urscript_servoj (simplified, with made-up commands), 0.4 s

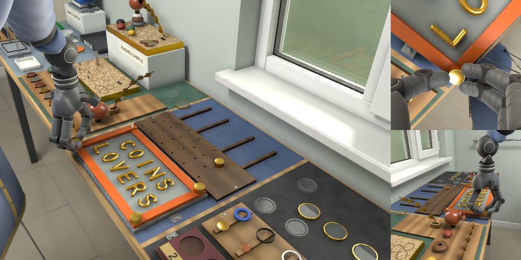R joints 145 0 -98 131 -45 35 -18, 332 184 19, 0 0 -100, -35 -94 0, 15, tips 0 -20 158, 15 17 160, -15 16 160. Torso joints 339. Base. Camera 596 -680 623, 6 83 -55, 100 -6 2
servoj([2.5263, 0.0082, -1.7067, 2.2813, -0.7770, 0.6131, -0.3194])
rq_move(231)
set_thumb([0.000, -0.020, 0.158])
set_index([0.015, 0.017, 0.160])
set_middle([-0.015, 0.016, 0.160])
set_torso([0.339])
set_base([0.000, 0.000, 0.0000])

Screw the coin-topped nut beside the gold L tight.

servoj([2.4813, 0.0125, -1.6697, 2.2826, -0.8381, 0.6000, 0.4618])
rq_move(254)
set_thumb([0.000, -0.007, 0.150])
set_index([0.015, 0.004, 0.153])
set_middle([-0.015, 0.004, 0.153])
set_base([0.000, 0.000, -0.0001])
